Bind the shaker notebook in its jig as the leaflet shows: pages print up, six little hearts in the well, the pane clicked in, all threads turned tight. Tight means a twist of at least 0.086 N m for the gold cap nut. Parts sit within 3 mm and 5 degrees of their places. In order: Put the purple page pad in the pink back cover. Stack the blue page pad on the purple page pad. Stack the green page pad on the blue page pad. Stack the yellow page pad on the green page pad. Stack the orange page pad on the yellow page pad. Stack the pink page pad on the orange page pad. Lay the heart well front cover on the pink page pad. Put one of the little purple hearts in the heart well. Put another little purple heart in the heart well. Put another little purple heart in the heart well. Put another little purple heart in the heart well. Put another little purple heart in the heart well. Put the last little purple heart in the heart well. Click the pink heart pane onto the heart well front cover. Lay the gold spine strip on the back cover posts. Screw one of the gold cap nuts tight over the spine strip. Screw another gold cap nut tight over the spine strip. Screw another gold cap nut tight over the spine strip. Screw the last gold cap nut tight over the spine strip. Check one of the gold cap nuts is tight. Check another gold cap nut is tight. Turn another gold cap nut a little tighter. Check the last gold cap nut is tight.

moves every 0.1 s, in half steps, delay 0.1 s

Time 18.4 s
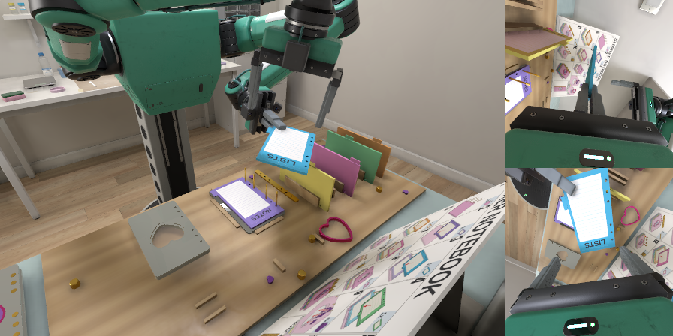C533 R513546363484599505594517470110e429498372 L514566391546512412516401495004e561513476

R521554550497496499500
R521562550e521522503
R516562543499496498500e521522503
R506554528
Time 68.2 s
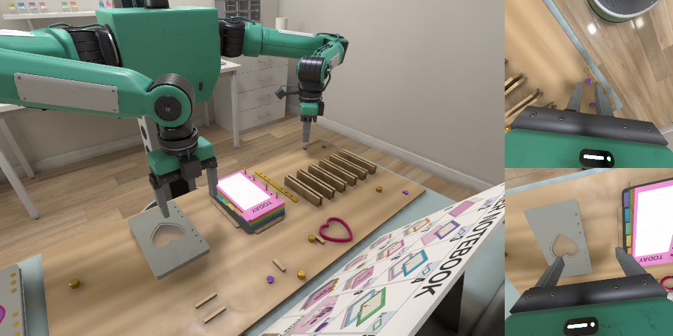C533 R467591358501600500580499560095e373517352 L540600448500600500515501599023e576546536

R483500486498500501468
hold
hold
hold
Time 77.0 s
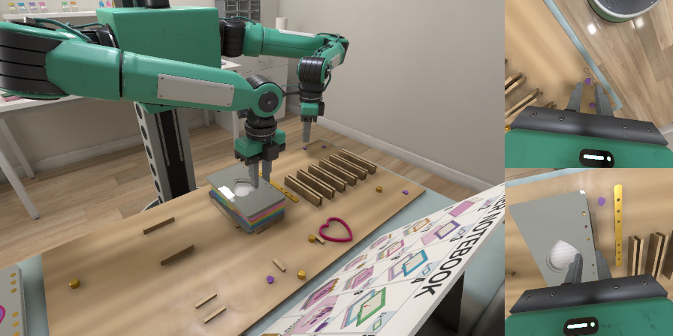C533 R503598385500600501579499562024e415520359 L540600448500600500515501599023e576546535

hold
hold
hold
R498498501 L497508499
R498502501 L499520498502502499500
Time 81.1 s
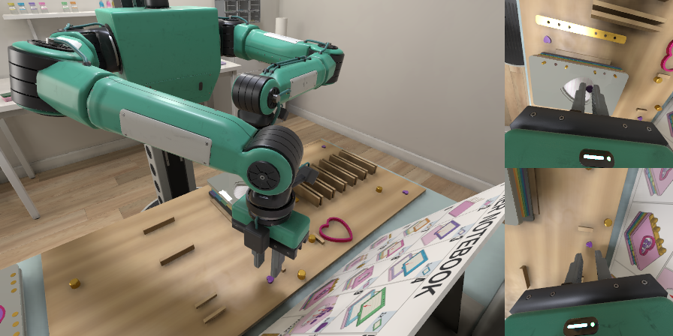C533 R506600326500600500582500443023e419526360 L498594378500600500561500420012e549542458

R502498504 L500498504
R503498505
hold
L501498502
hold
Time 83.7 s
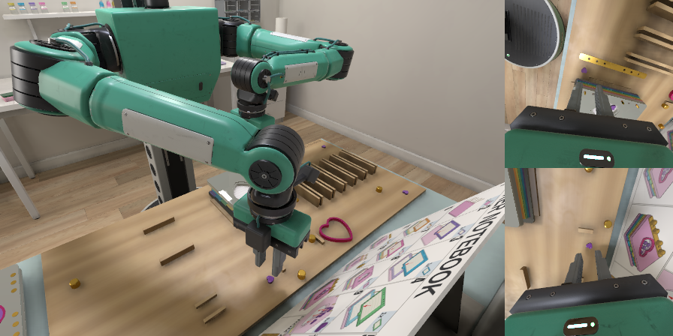C533 R506600327500600500582500443023e420526360 L496593404500600499569499427023e560543472

L497532508
L499520503
hold
hold
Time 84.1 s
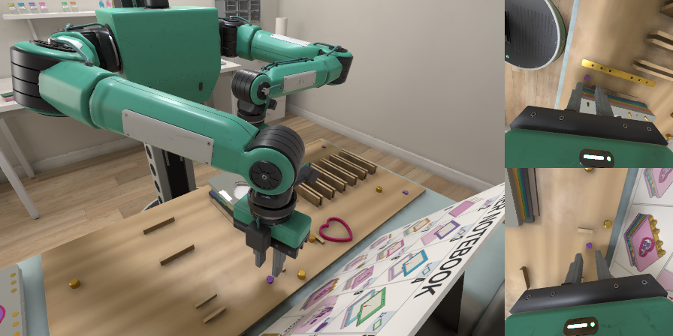C533 R506600327500600500582500443023e420526360 L496599405500600500569500427023e561547473

hold
L498504505500498500500
L499512507500496500500
L499522507500496500500
L499528507500496500500
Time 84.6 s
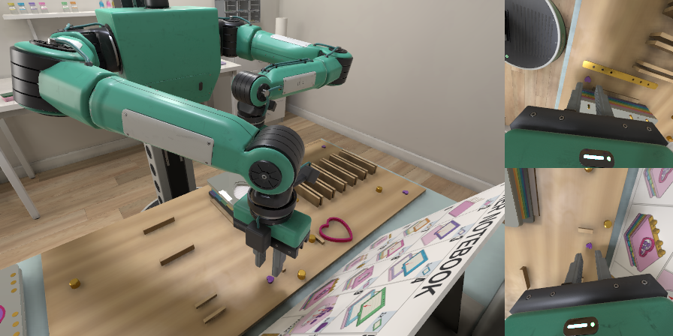C533 R506600327500600500582500443023e420526360 L496601406500600500570500428023e561548474

L498528505
L497524503
L498518501
L500510500
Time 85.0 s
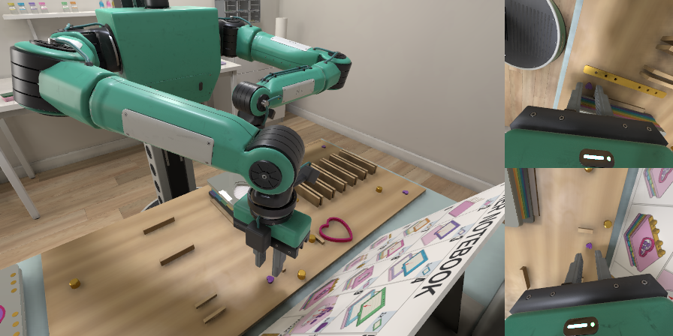C533 R506600327500600500582500443023e420526360 L496607407500600500571500429023e561551475

hold
L499498503499500498477
hold
hold
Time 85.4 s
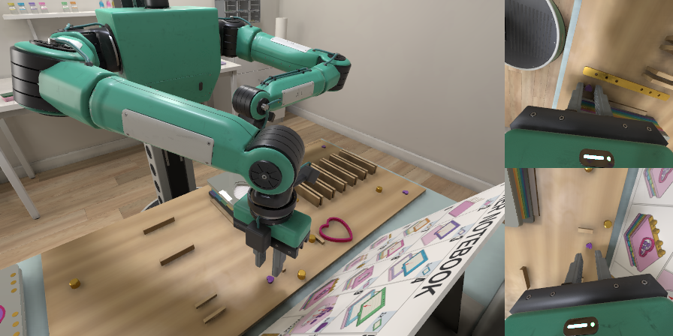C533 R506600327500600500582500443023e420526360 L496608407500600500571500429014e561552475

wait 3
L498496501
L498482501
L498462501500498500500
L499434498500494500500e504462494
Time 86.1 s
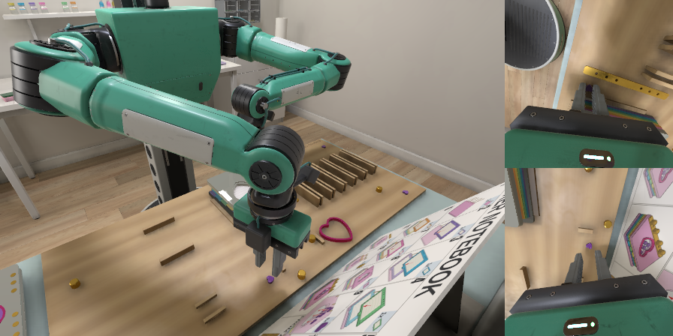C533 R506600327500600500582500443023e420526360 L496607406500600500571500429013e561551474

L498416492501486502500
L493430470501464502500
L490458450500440500500
R498498501 L488482435500420500500
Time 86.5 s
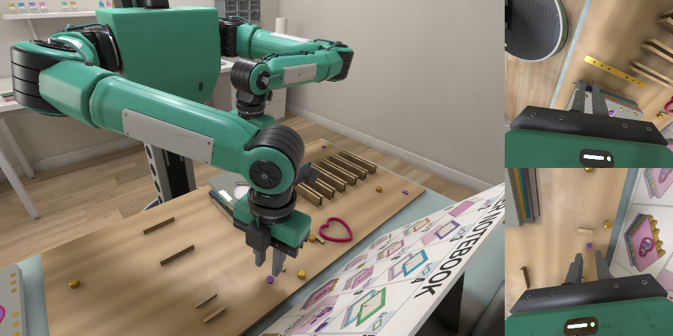C533 R506600327500600500582500443023e420526360 L495592403500600500581500441013e560543471

L487494424500410500500e457498445
L486498423500406500500e456498448
L485500425500406500500e451502448
L486508432498414501500e455508455
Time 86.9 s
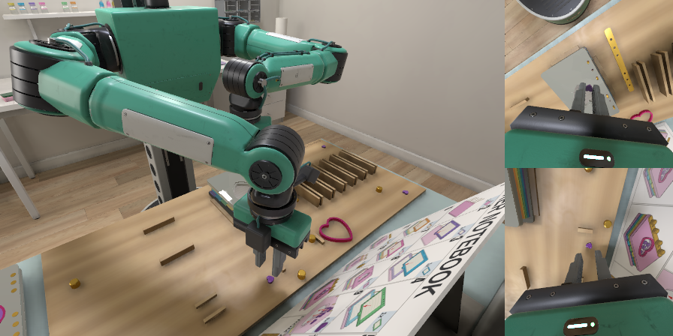C533 R506600327500600500582500443023e420526360 L493590387500600501600500503013e551542460

L488516441497426499500e462508465
L494518463497450499500e470514474
L498514481500472500500e483514488
L500506496500488500500e494506496
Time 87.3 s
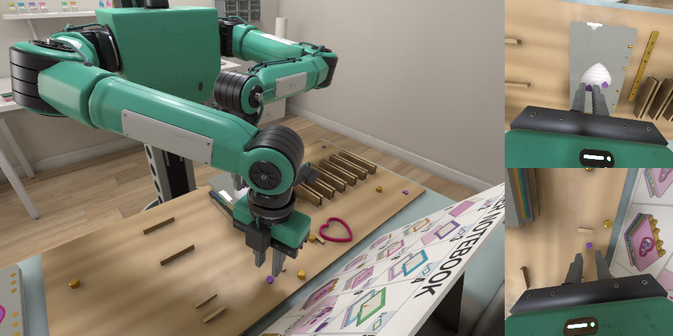C533 R506600327500600500582500443023e420526360 L490593374500600500584500555013e543544452

hold
L499498503
hold
hold
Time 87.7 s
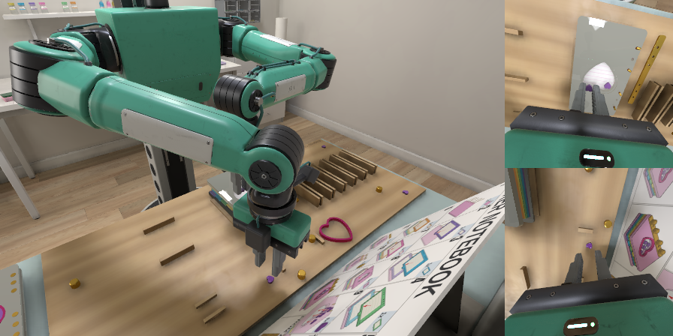C533 R506600327500600500582500443023e420526360 L490594373500600501581500559013e542544451

hold
R500504504499496498500 L501502502
R503512505499494498500 L501506502
R503522505500492500500 L499512503
R505530506498490501500 L499514503
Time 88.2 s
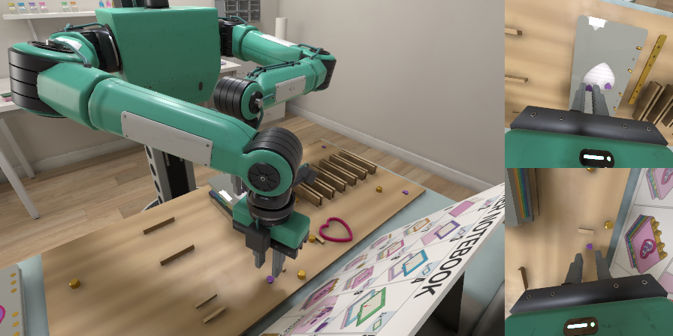C533 R506601327501600500584500445023e419527360 L490595373500600501581500559013e542545451

R503532505498492501500 L501510502
R500528504500496500500 L501506502
R500518504
R502508504 L499498503500500500510
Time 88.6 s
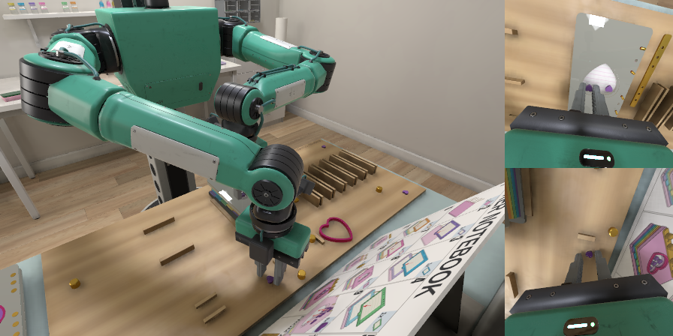C533 R507608328500600500586500450023e421531360 L490597373500600501581500559013e542546451

R501502502 L499498503500500500506
hold
hold
R497498503500500500477 L499496503
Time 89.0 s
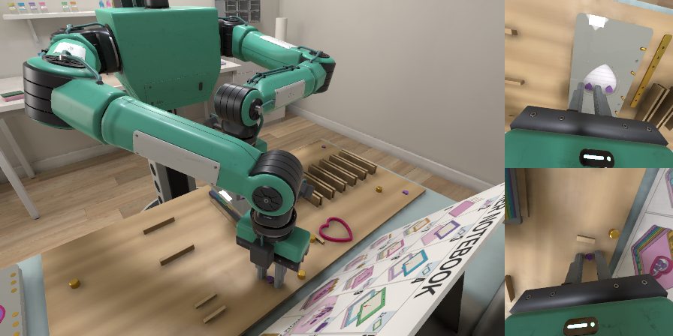C533 R507610328500600500587500450023e421532360 L490597373500600501581500559019e542546451

L503484505
R499496503 L507470510
L522462529498498501500
L541464551498496501504
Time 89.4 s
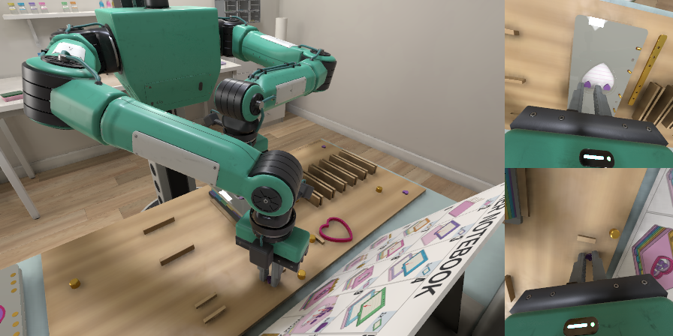C533 R507610328500600500586500450012e421532360 L491594374500600501581500559019e543545452

R499486507500496500500 L560476573500496500500e563492564
R499470512500490500500 L572492588500496500500e571496582
R493454528500474500500 L578498596500496500500
R487444548500452500500 L578500596502494499500
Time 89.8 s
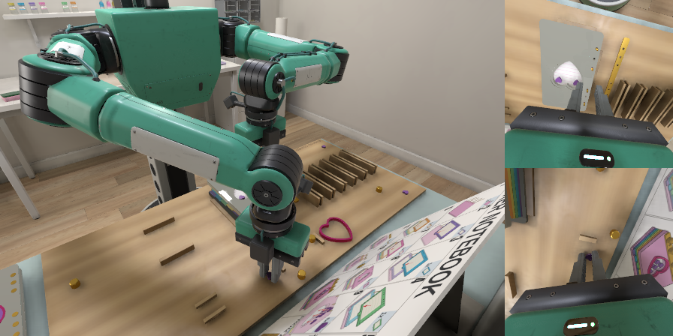C533 R507607329500600500588500453012e420530360 L503590388500600500579500561023e556543466

R480448567500432500500 L577504594502494499500
R475460580501420502500 L574508594500496500500
R473474590501412502500e467476491 L578512596502496499500e545502611
R475484593501410502500e472482493 L578514596502494499500e536500611
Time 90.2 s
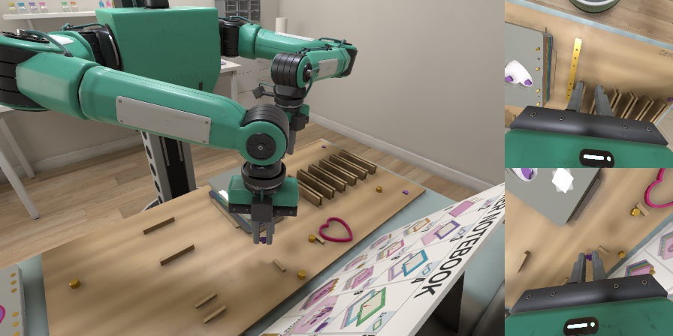C533 R503596342501600500600499499012e411522357 L520591409500600499577501564023e569545489

R474490596501410502500e475492494 L577516594e529498615
R474494596501414502500e485496496 L574516594502496499500
R473496594501414502500e490496498 L576514593502494499500
R472496592503414501500 L575512591500494500500
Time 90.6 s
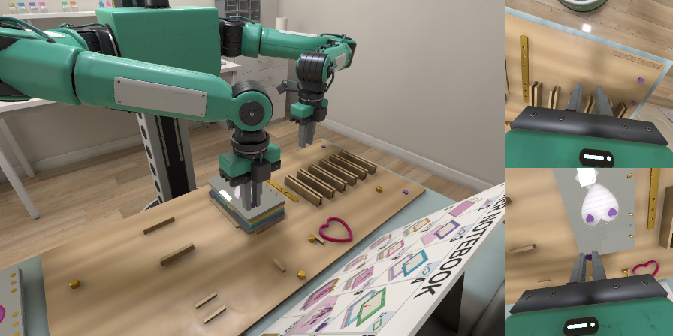C533 R497594363501600500578500563012e405519355 L538594430500600500574500567023e576544516

R475498584501420502500 L569514587500496500500
R478502572501432502500 L560516578502496499500
R485506549501456502500 L541512551
R491508524501478502500 L522510529
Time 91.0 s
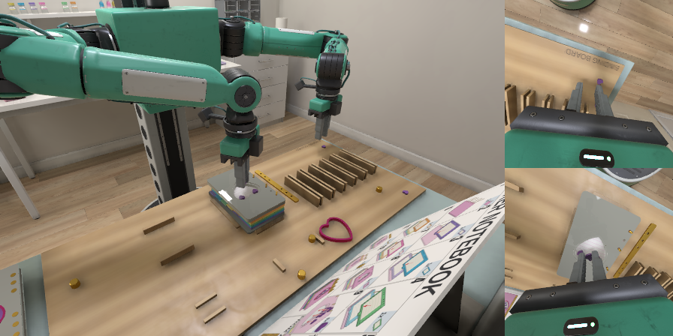C533 R493593379500600500534500594012e404518355 L552597446499600499572501570023e576543540

R494504507 L507504510
R496500502502498499500 L499500503
hold
hold
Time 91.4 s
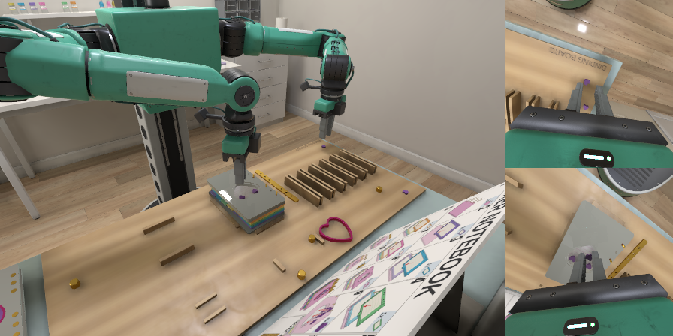C533 R491594384499600501519499598012e404519355 L557600452499600500571501570023e575543545

hold
hold
R497500499 L497496497
R495500498
hold
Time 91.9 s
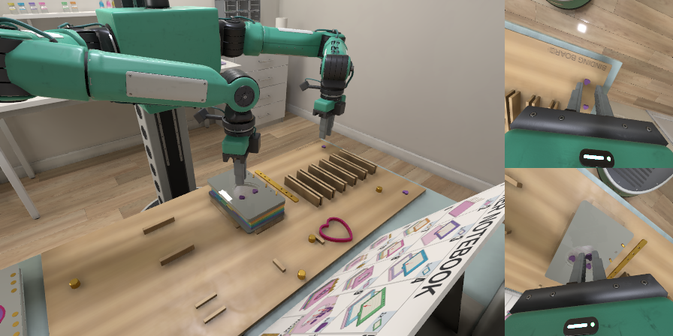C533 R491595384500600501519499598012e404519355 L556599452499600500571500570023e575543544

L496498500
hold
hold
R498502501 L497504499499498498500
